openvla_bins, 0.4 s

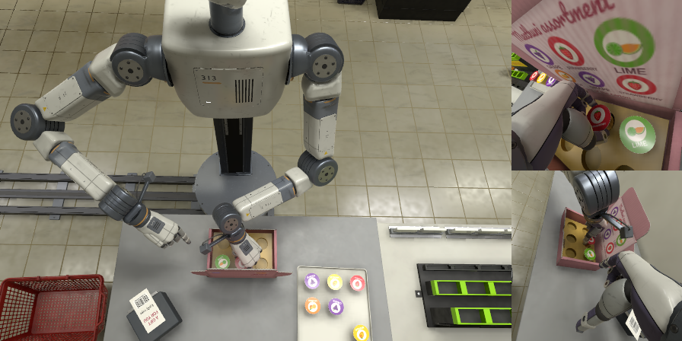R -257 190 1021, -4 38 92, 89 44 -15, 72, tips 15 -12 123, 15 106 124, 6 44 75, -10 40 66, -21 39 60. L -43 305 1110, -12 46 88, -71 -66 24, 24, tips 15 -19 124, 15 -72 125, 6 -45 62, -10 -42 56, -22 -42 51. Base. Camera 1987, 4 -38 -92

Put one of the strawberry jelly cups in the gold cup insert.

128 128 128 128 128 128 190 128 128 128 128 128 128 128 128 128 128 128 128 128 128 128 128 129 131 128 128 128 24 128 128 128 128 128 128 128 128 128 128 128 128 128 128 128 128 128 128
